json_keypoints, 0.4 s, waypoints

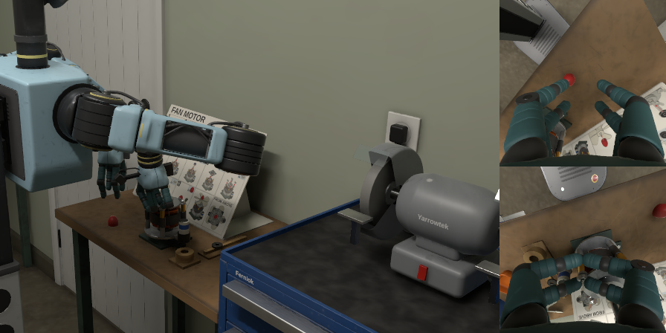R 306 -73 97, 13 5 -99, 25 96 8, 0, tips 19 -7 108, 19 7 108, -19 9 109, -19 -9 108. L 314 140 90, 0 0 -100, 71 71 0, 38, tips 19 27 131, 19 -27 132, -19 -27 132, -19 27 131. Base. Camera -509 -1252 705, 66 68 -32, 73 -68 3
{"right": {"points": [291.3, -79.5, 215.8, 303.9, -82.8, 96.1, 309.0, -63.5, 97.8], "thumb": [18.6, -7.0, 108.1], "index": [18.6, 6.7, 108.0], "middle": [-18.6, 9.3, 108.7], "ring": [-18.6, -9.2, 108.0]}, "left": {"points": [314.3, 139.6, 210.5, 335.0, 160.2, 90.5, 293.8, 119.2, 90.5], "thumb": [18.5, 27.3, 131.0], "index": [18.6, -27.1, 131.6], "middle": [-18.6, -26.9, 131.5], "ring": [-18.6, 27.0, 131.5]}, "base": [0.0, 0.0, 0.000]}

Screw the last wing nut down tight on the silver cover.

{"right": {"points": [291.7, -78.8, 215.4, 303.9, -83.2, 95.6, 309.6, -61.3, 97.5], "thumb": [18.6, -11.0, 109.1], "index": [18.6, 10.7, 109.0], "middle": [-18.6, 11.3, 108.7], "ring": [-18.6, -11.2, 109.0]}, "left": {"points": [314.1, 139.9, 210.5, 334.8, 160.6, 90.5, 293.7, 119.6, 90.4], "thumb": [18.5, 26.7, 131.2], "index": [18.6, -27.0, 131.6], "middle": [-18.6, -26.8, 131.6], "ring": [-18.6, 26.9, 131.5]}, "base": [0.0, 0.1, 0.000]}
